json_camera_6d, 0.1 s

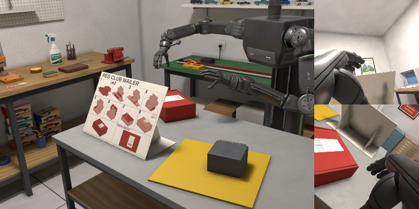R 38 -225 1857, 10 98 14, -58 18 -79, 81, tips 12 -10 103, 18 89 104, 4 89 105, -11 90 103, -23 85 87. L 232 -118 1527, -91 28 30, 41 64 65, 81, tips 12 16 100, 18 -96 101, 3 -95 102, -10 -96 99, -23 -90 84. Base. Camera 645, -4 -93 -36
{"right": {"position": [0.038, -0.225, 1.857], "rotation": [0.805, 0.003, -0.593, -0.585, 0.177, -0.792], "gripper": 0.081, "thumb": [0.012, -0.010, 0.103], "index": [0.018, 0.089, 0.104], "middle": [0.004, 0.089, 0.105], "ring": [-0.011, 0.090, 0.103], "little": [-0.023, 0.085, 0.087]}, "left": {"position": [0.232, -0.118, 1.527], "rotation": [0.009, -0.713, 0.701, 0.413, 0.641, 0.647], "gripper": 0.081, "thumb": [0.012, 0.016, 0.100], "index": [0.018, -0.096, 0.101], "middle": [0.003, -0.095, 0.102], "ring": [-0.010, -0.096, 0.099], "little": [-0.023, -0.090, 0.084]}, "base": [0.000, 0.000, 0.000]}

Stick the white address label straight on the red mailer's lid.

{"done": true}
